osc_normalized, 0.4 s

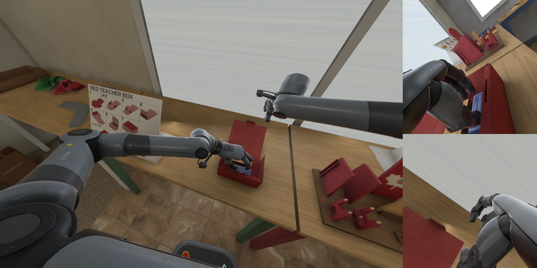R 681 -184 172, 2 3 -100, 98 -20 1, 29, tips 17 15 108, 27 78 109, 6 44 75, -13 40 67. L 459 -87 53, 4 -42 -91, -7 90 -42, 32, tips 17 -25 123, 26 -73 125, 6 -73 125, -13 -40 67. Base. Head 11 46. Camera 128 16 565, 68 14 -72, 20 -98 0

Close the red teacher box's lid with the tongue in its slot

[0.030, -0.015, -0.090, -0.091, 0.093, 0.014, 0.39, 0.000, 0.000, 0.000, 0.000, 0.000, 0.000, 0.000, 0.000, 0.000, 0.000, 0.000, 0.000, 0.000, 0.000, 0.000, 0.000, 0.000, 0.000, 0.07, 0.001, 0.019, -0.001, 0.000, 0.000, 0.000, 0.000, 0.000, 0.000, 0.000, 0.000, 0.000, 0.000, 0.000, 0.000, 0.000, 0.000]
